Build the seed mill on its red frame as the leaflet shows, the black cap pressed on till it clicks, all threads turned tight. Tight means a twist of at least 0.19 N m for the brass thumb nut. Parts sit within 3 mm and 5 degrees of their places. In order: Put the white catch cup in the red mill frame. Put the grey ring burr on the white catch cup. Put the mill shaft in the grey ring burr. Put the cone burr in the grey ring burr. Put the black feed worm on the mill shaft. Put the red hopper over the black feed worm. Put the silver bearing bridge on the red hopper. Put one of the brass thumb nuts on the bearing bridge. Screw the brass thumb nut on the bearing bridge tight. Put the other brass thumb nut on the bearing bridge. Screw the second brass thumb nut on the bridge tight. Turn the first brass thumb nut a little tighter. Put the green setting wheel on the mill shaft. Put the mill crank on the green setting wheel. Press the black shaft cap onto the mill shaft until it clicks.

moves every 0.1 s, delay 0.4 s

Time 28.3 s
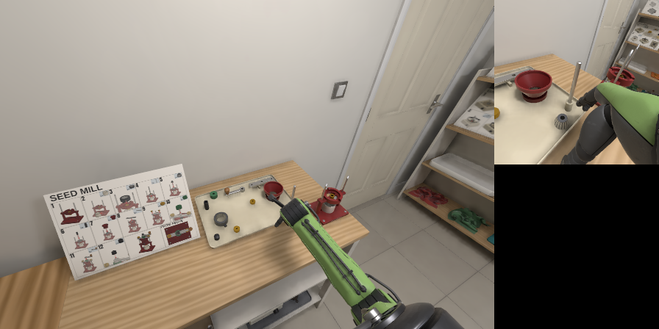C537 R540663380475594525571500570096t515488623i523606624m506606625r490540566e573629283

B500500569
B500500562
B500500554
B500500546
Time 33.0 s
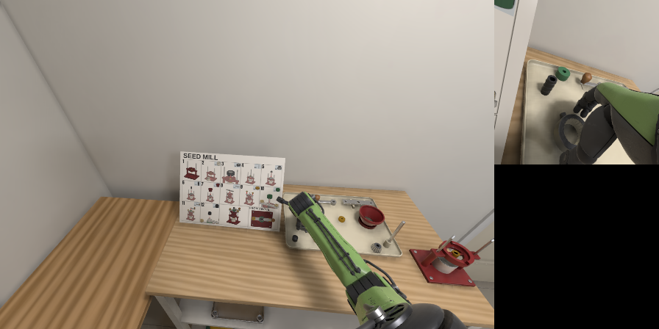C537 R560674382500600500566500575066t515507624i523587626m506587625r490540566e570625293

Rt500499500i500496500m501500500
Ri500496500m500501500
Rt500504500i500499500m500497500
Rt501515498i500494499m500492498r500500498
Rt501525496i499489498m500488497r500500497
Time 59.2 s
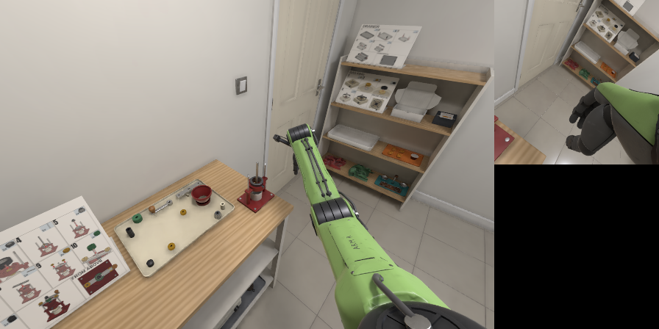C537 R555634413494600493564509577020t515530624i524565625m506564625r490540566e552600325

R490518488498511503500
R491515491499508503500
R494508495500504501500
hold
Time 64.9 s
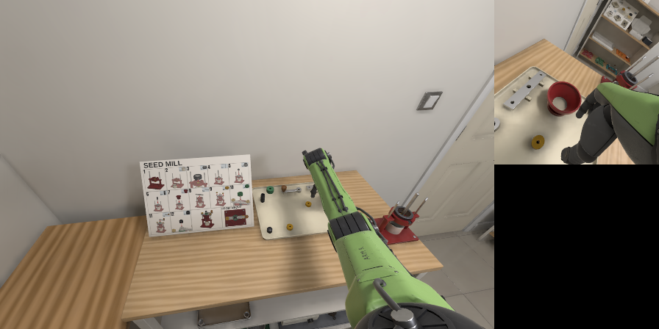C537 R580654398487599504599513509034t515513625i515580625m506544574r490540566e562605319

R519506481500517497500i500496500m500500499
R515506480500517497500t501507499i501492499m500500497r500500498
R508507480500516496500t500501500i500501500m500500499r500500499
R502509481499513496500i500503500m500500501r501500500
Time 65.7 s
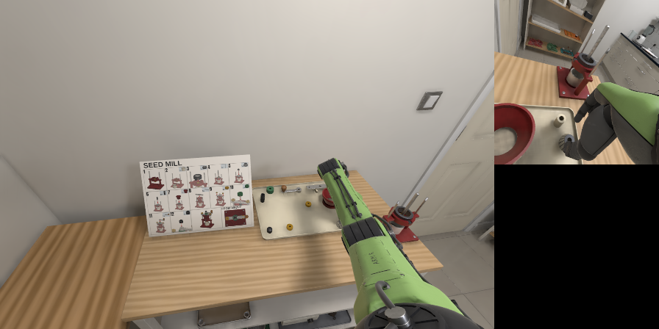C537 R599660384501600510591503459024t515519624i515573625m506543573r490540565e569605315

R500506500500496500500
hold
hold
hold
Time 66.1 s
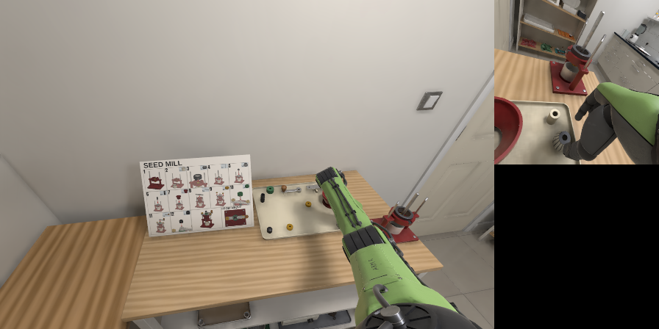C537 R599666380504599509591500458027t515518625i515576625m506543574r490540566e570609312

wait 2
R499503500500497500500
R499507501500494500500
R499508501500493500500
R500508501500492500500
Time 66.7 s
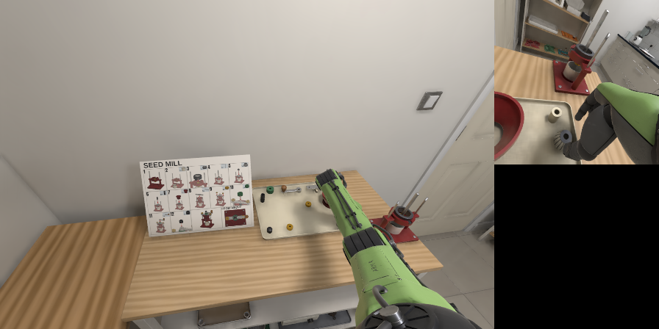C537 R599667380504600509592500461027t515518625i515576625m506543574r490540566e570610311

R500509501500492500500
R499508501500493500500
R499508501500493500500
R500508501500493500500
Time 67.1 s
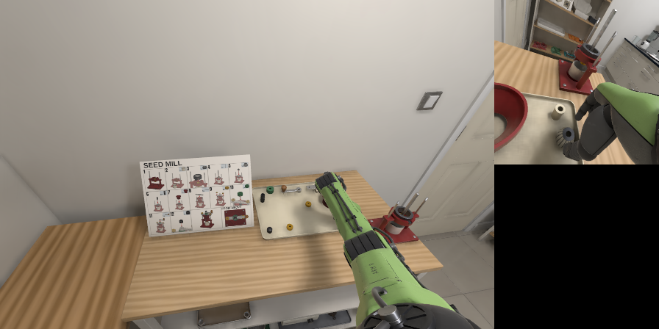C537 R599670380503600509595500468027t515518625i515576625m506543574r490540566e570611310

R500508502501493500500
R499507501501493500500
R499506500500494500500
R500504501500496500500
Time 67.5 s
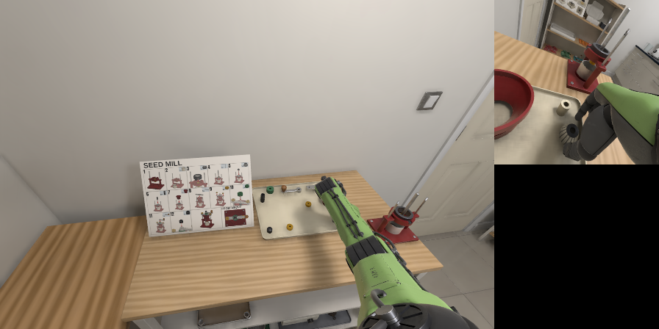C537 R599674380502600509598500479027t515518625i515576625m506543574r490540566e571613308

R500502500500498500500
R500501500
hold
hold
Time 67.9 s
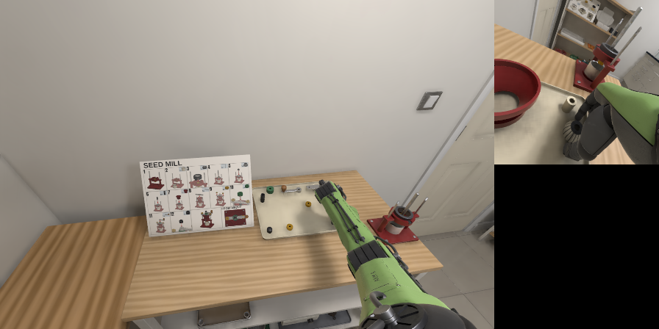C537 R599676381501600510599500488027t515518625i515576625m506543574r490540566e572614306

Rt500505500i500496500
Rt500506500i500495500
Rt500506500
Rt501506500i500495500
Rt500506500i499500500
Rt501506500
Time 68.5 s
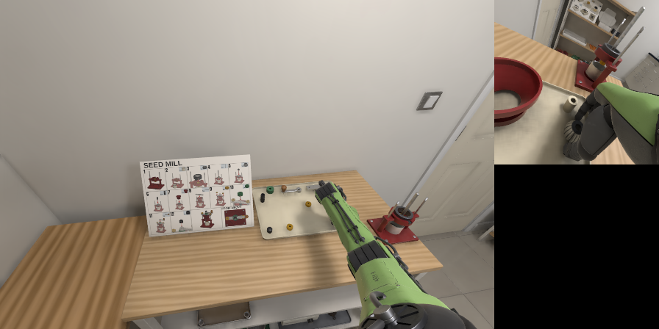C537 R599677381501599510599500490026t515518625i515575625m506543574r490540566e572614306

Rt500507500i500501500
Rt500508499
Rt500509499
Rt500509499
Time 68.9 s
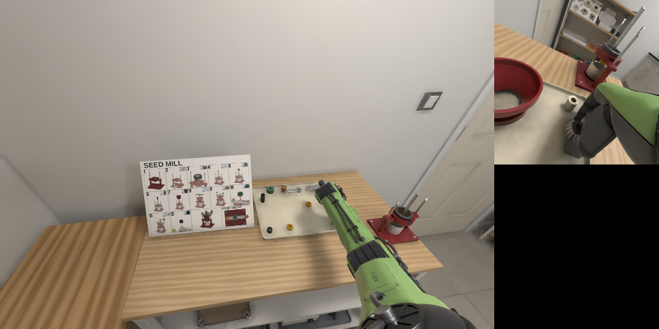C537 R598677382501599510599500490021t515522625i515571626m506543574r490540566e572614306

Rt501506498i500496499
Rt501510497i501491498m500500498r500500498
Rt502515496i502485497m500500497r500500497
Rt502516496m500500497
R501499499m500500497r500500497
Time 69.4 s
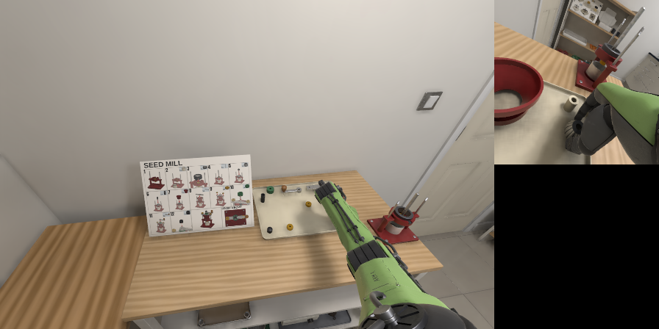C537 R598677382501599510599500490016t515527625i515572626m506543574r490540566e572614306

R501495499500503500500t501516496m500500497r500500497
R501490499500506500500m500500497
R500483500500509500500m500500497r500500497
R498476501500510500500t501511497i500491498m500500497
R491468508500505501500t502512497i501489497m500500497r500501497
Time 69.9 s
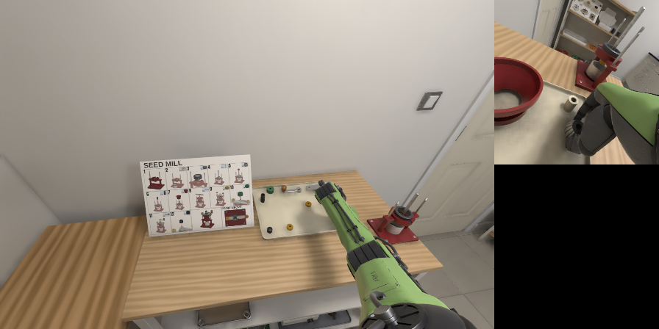C537 R598677381501600510599500489015t515527625i516570625m506544571r490540563e572614306

R483462515500497502500t502514496i501487497m500500497
R478462518500489502500t502515496i502485496m500500497r500501498
R477465518500484502500m500501498r500501499
R477467517500483501500r500501499
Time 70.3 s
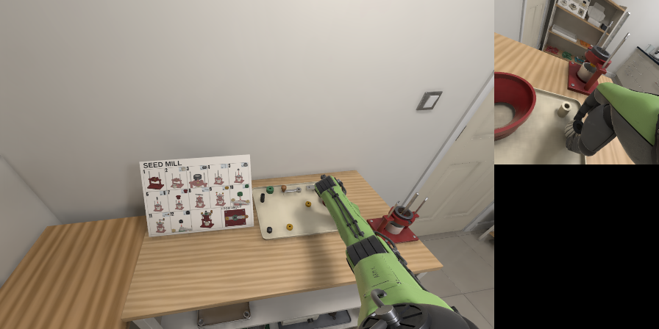C537 R598670381502600510597500478015t514528625i516570626m506544567r490540559e572612308

R477468515500483501500m500501499r500501499
R478469513500483500500
R479469512501483499500
R481471509501485499500
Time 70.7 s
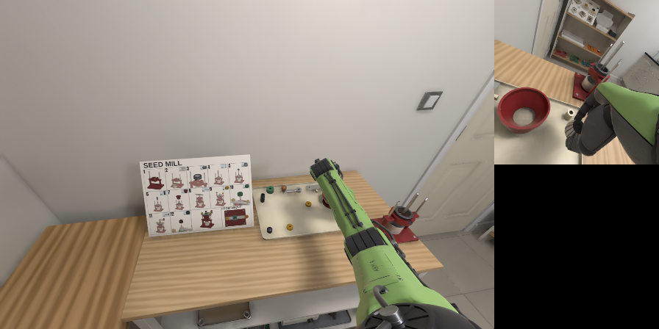C537 R590655388499600510600502490014t515528624i515570625m506544564r490541557e571609311

R483473507500486499500
R485477506500488499500
R488481504501490499500
R493489502
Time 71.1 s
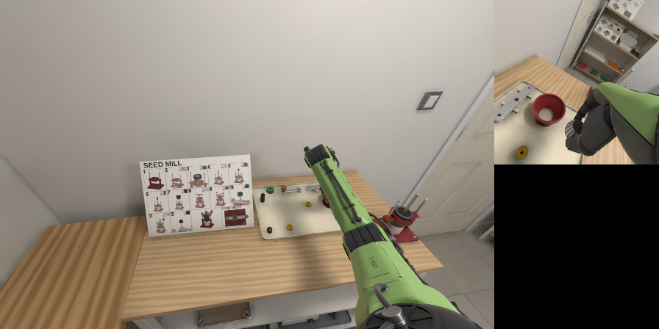C537 R580641394496599509599502516015t515528624i516570625m506545563r490542556e570608313

R497496500500498500500
hold
R500500500
B500500499
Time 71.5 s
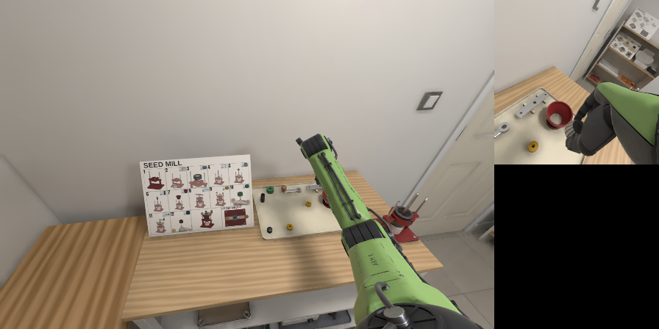C537 R574631397497600509594500533015t515528624i516570625m506545563r490542556e569606315

B500500492
B500500478
B500500462
R502500499 B500500449
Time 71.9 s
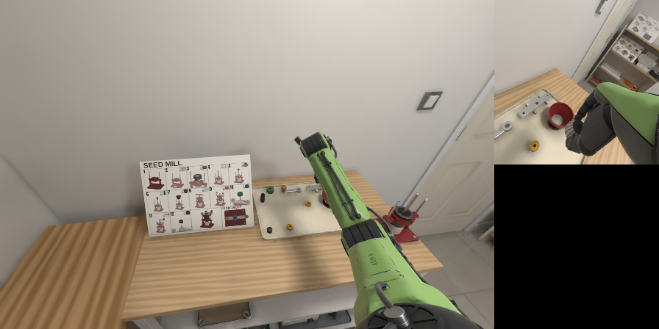C537 R574630397497600509594500535015t515528624i516570625m506545563r490542556e569606315

R502500499 B500500439
R501499499500501500500 B501500432
B501500428
R500499500 B501500428
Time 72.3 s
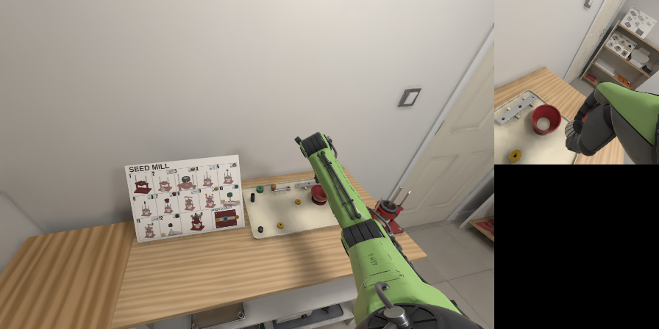C537 R574630397497600509594500535015t515528624i516570625m506545563r490542556e568606316

B500500433
B501500441
R499499499 B501500453
B501500466
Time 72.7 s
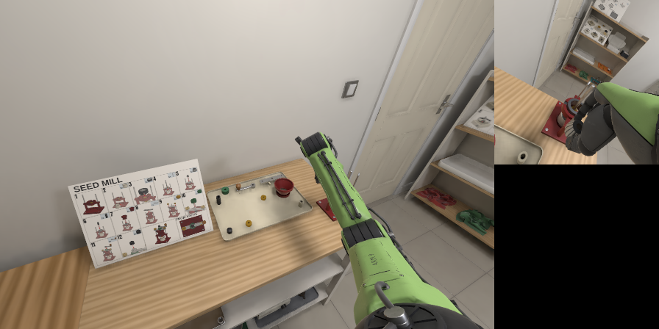C537 R574630397497600509594500534015t515528624i516570625m506545563r490542556e567606316

R497500500 B500500482
hold
R498499500500499500500
hold
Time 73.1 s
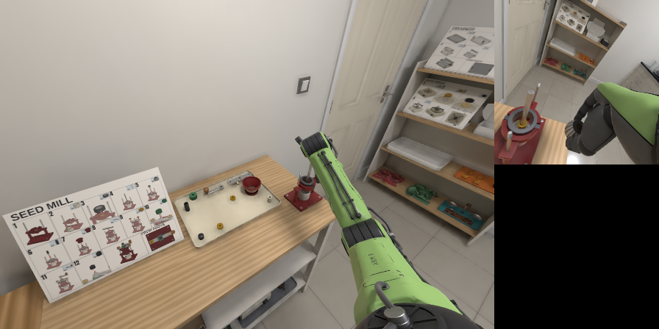C537 R574630397497600509594500534015t515528624i516570625m506545563r490542556e568606316

hold
hold
hold
R496494510499494500500
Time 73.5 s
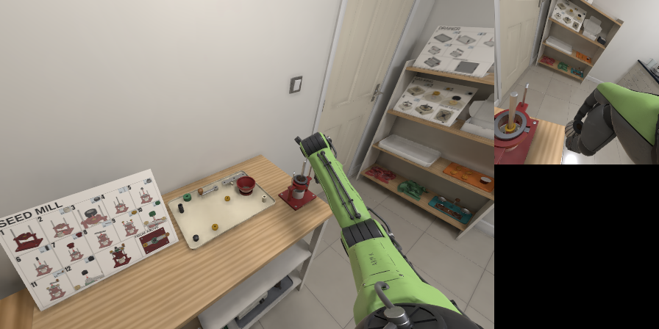C537 R573630397497600509594500535015t515528624i516570625m506545563r490542556e569606315

R492489520499489501500
R489486526499485501500
R488485528499483501500
R488483527499483500500
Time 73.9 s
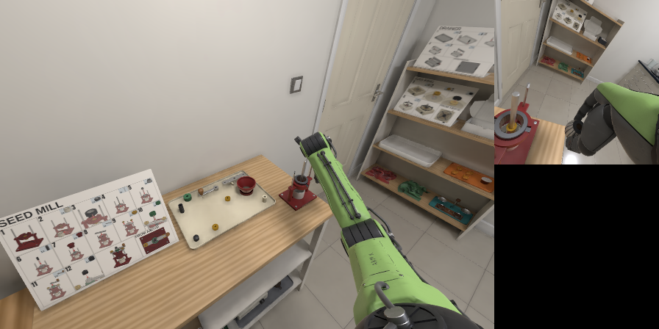C537 R573630397497600509593500536015t515528624i516570625m506545563r490542556e569606315

R488482526500484500500
R488484523501485499500
R489486520501486499500
R491491518501488498500
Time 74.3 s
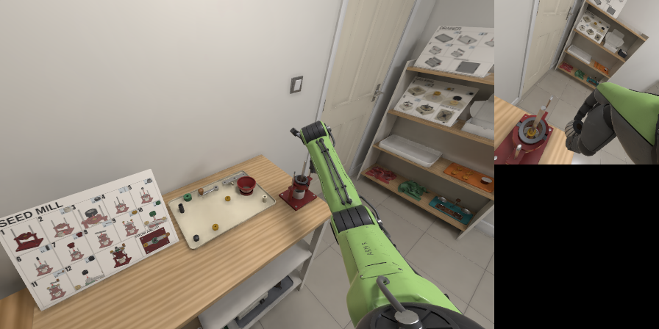C537 R569624408494600505583502556015t515528624i516570625m506545563r490542556e563601321

R492496515501490499500
R494506510501494499500
R496511505501497499500
R498510502
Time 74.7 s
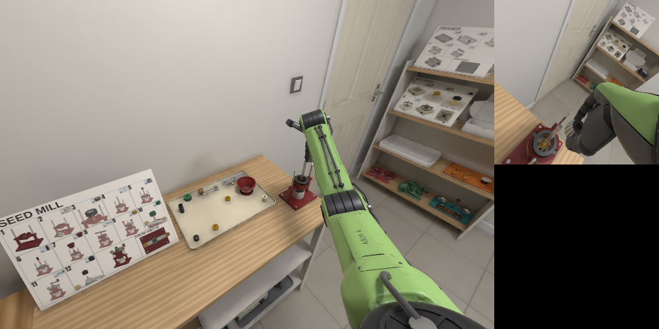C537 R564618418494600504569501573015t515528624i516570625m506545563r490542556e558594327

hold
Rt500514496r500501500
hold
hold
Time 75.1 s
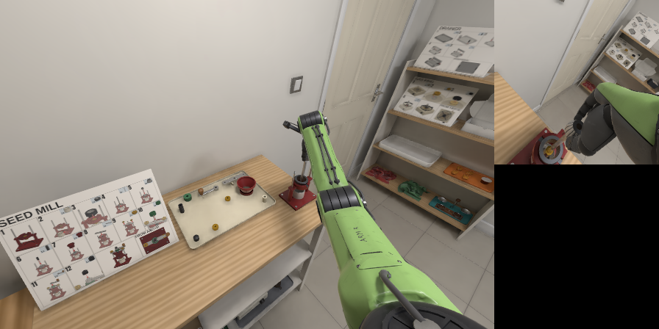C537 R562621422495600504562500578015t515528624i516570625m506545563r490542556e555592328

R499500499
R499501499501500500500
R499502499
R499502500
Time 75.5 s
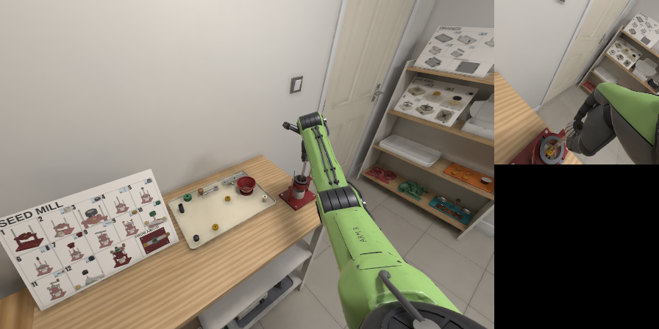C537 R562621422495600504562500578015t514528624i516570625m506545563r490543556e555592328

R500503500t502515496
R500503500
R500504499
R500504499
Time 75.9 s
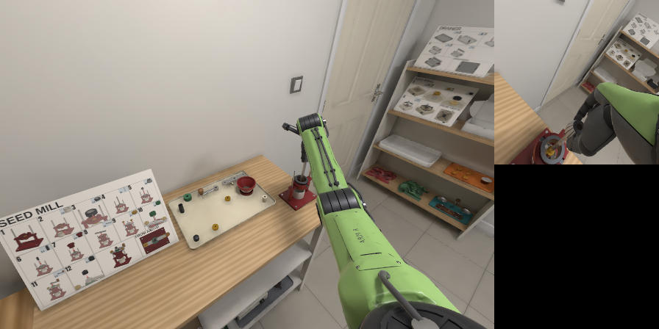C537 R562622422495600505562499578015t514528624i516570625m506545563r490543556e555593328

R499504499
R499504500
R500503500
hold
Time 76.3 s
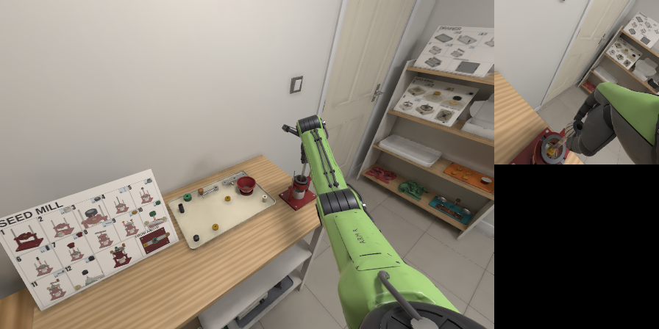C537 R562624422495600505562499578015t514528624i516570625m506545563r490543556e555594328

Rt503515496
hold
R500499499500501500500
R500501499502503501500
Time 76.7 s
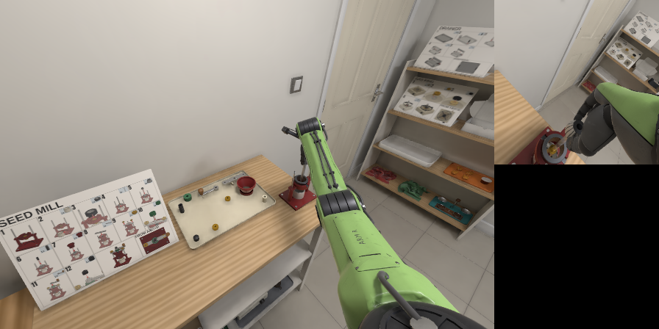C537 R562625422495600505562499578015t514528624i516570625m506545563r490543556e555594327

R500504499503505502500
R500505499504506503500
R500505499504506503500
R500505499504506503500
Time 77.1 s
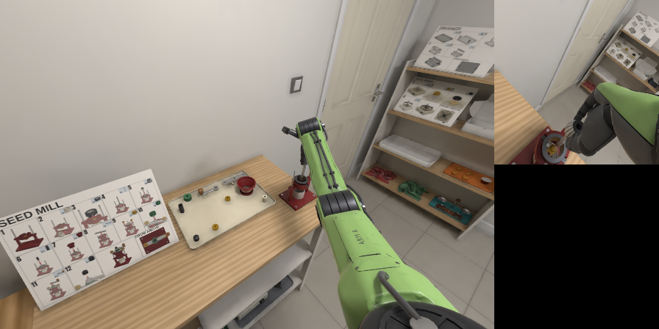C537 R562625422495600506563499578015t515528624i516570625m506545563r490543556e555595327

R500505499504506503500
R500505499504505503500
R500506499504505503500
R500506500504506504500
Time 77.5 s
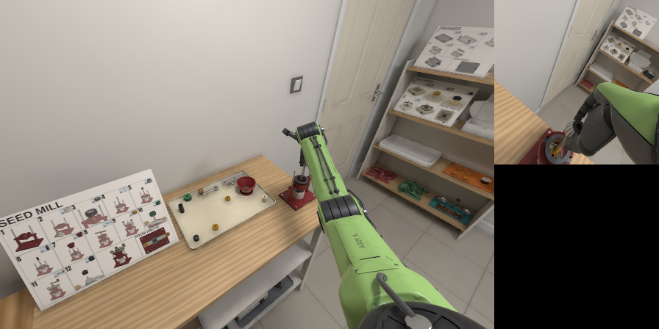C537 R562628422491599512569498572015t515528624i516570625m506545563r490543556e556597326

R500505500504506504500
R500506499503506504500
R500506499503505504500
R500509499503504503500
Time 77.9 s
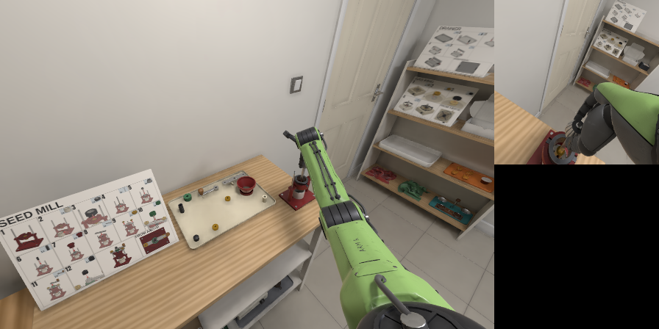C537 R562630422488597519575497566015t515528624i516570625m506545563r490543556e557600324

R500514499503503503500
R500519499
R500521500
R500522500500498500500t501510498i501490498
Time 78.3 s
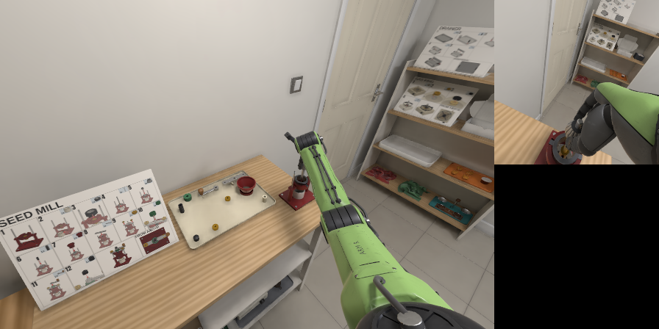C537 R562633422484596525581498559015t515528624i516570625m506545563r490543556e558602322

R499520500t501506499i500494499
R499516499500498500500t501508498i500493498m500500501
R500512499t501510498i501491498
R500506500t501512497i501489498
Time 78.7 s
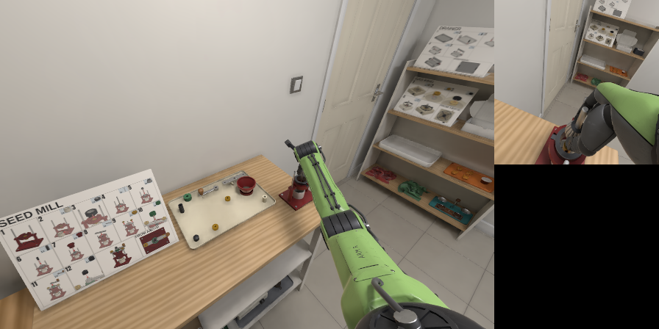C537 R562641422482595527582499558015t515528624i516570625m506545563r490543556e558605320

Rt501513497i502488498m500500499
Rt501514496i502486497
Rt502515496
Rt501511497i501489497
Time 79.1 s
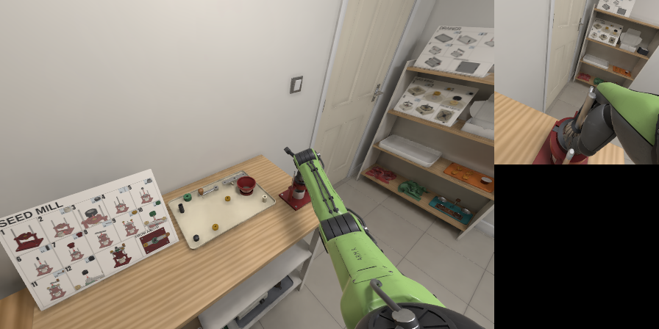C537 R562648422482595526580499560016t515527625i515570625m506545564r490543556e557606319

Rt500503499i500496499
Rt500499500i500501500m500500501
Rt500498500i500502500
Rt500497500i500504500
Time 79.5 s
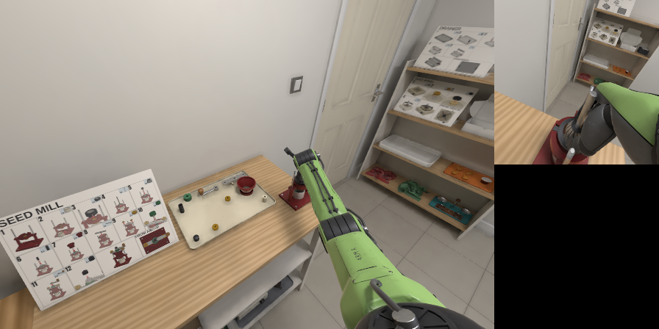C537 R562648422482595526580499560015t515528624i515570625m506545563r490543556e557606319

Rt500492500i500505500m500500502r500499501
Ri500503500m500499505r500499505
Rm500498507r500497507
R500499500i500499500m500499507r500498507
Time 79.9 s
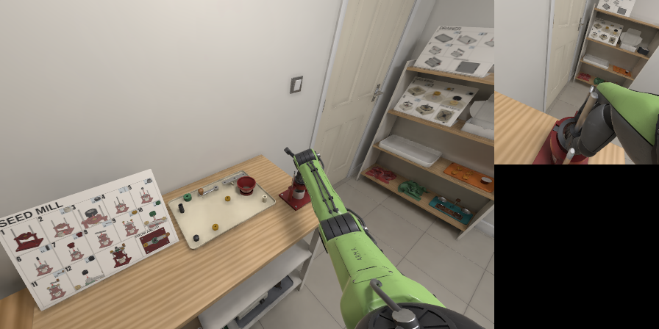C537 R562648422482595526580499560017t514526624i515572625m506545563r490543556e557606320

R500491500500501500500m500500506r500499505
R500481500500502500500t501500500r500500503
R500471500500502500500r500500502
R499464499500503500500
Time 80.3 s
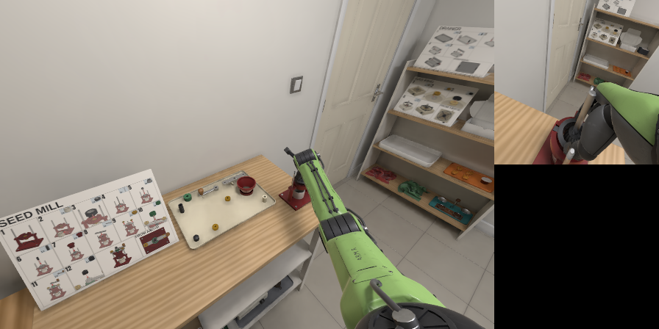C537 R562648422482595526580499560026t514519624i515576625m506543569r490541561e557606320

R499457500
R497455500500501500500
R485467501500497500500
R470487502500492501500
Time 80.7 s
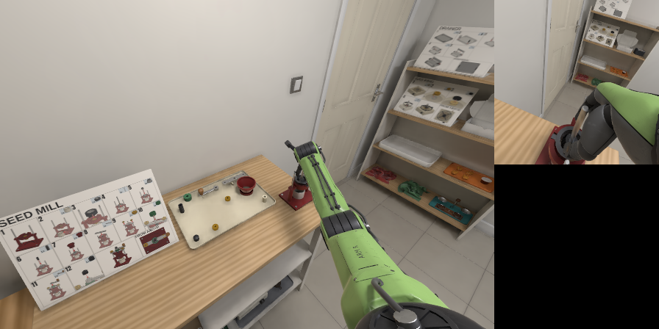C537 R562639422483595527582499557026t515519624i515575625m506544574r490540566e558605320

R460507503500489501500
R457521502500488501500
R456527500500488501500
R456528498501488501500
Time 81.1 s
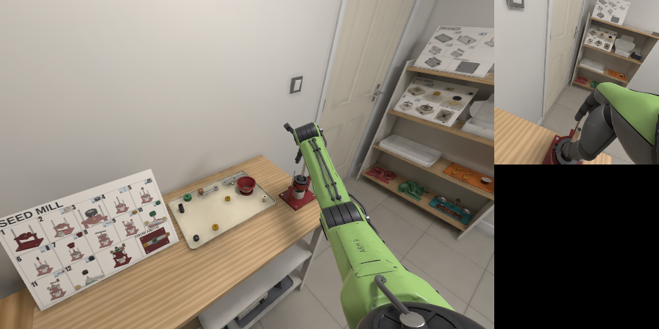C537 R557623422482595527581499559026t515519624i515575625m506544574r490540566e557600324

R456527496501489502500
R456526494501489502500
R455526493501489502500
R455525492501489503500
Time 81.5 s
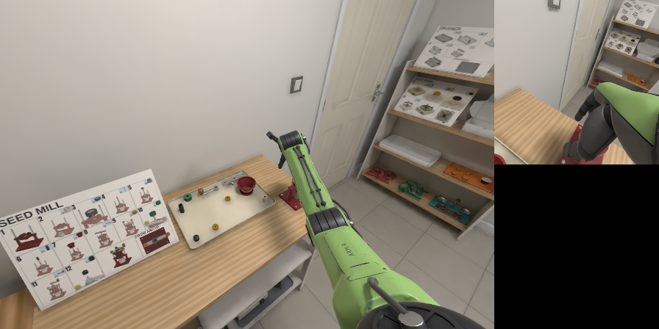C537 R539632422476594523570500572026t515519624i515575625m506544574r490540566e550605322

R456524490502490503500
R458522489502490503500
R460520488501491502500
R464517488501492503500
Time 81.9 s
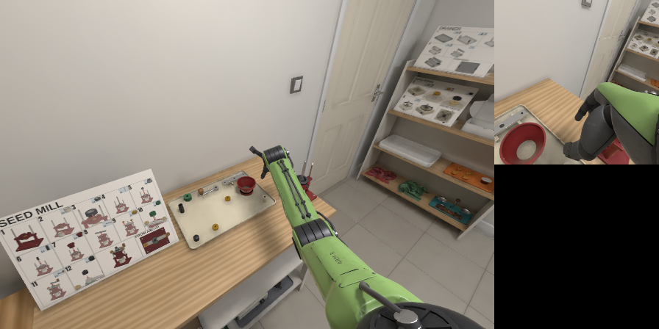C537 R520643420470593520557500582026t515519624i515575625m506544574r490540566e542611319

R469515489501493502500
R475512491501495502500
R485506495501497502500
R495502498
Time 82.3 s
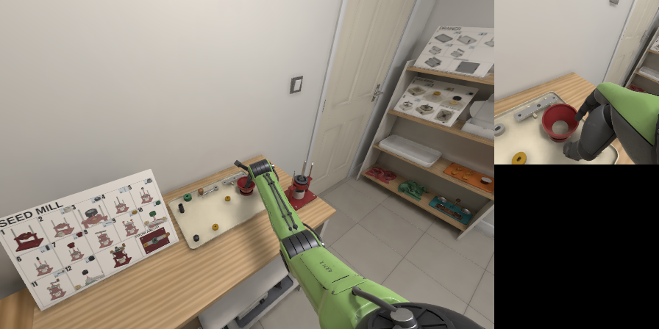C537 R503652415464592518544500590026t515519624i515575625m506544574r490540566e534616314

R499500499
hold
B500500501
B500500510
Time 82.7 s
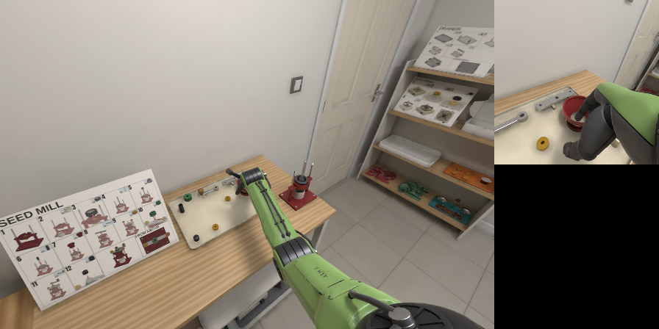C537 R494656412461590517539500592026t515519624i515575625m506544574r490540566e530619311

B500500526
R498500500 B500500543
B500500556
R498500500 B500500563
B500500564
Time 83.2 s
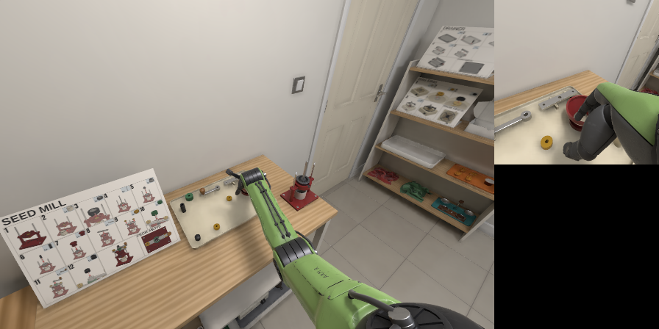C537 R494656412460590517539500592026t515519624i515575625m506544574r490540566e531619311

R500499500 B500500558
B500500546
R501500500 B500500529
R502500500 B500500511
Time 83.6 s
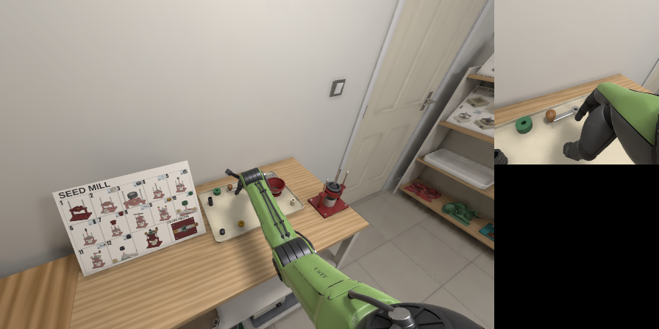C537 R493656411460590516538500592026t515519624i515575625m506544574r490540566e532619310

R503500500
hold
hold
hold
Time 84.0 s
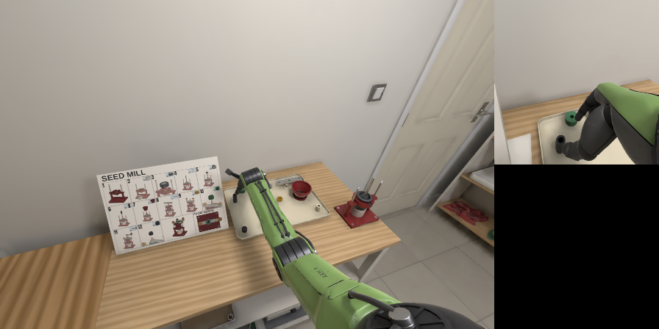C537 R494656412461590516539500592026t515519624i515575625m506544574r490540566e531619311

R499501500t500501500
R498506501500499500500t500505500i500496500
R497512501
R496513501500498500500i500496500
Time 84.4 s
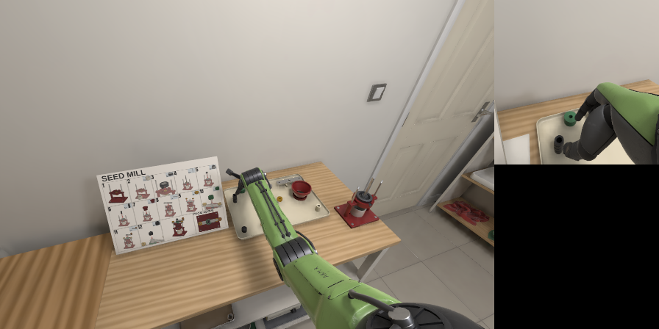C537 R494656412461590517539500592026t515519624i515575625m506544574r490540566e530619311

R495510501t500504499i500496499
R497506501500499500500t500501500i500498500
Rt500504499i500496499
Rt500509498i501492498m500500497r500500497
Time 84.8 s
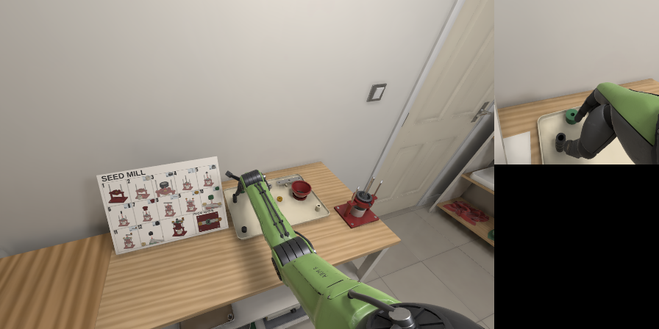C537 R493660412460590516538500593020t515523624i515572625m506544574r490540566e529619311

Rt500499500i500501500m500500501r500500501
R500501500r500500501
R497506501500499500500i499505502
R493512502500498500500
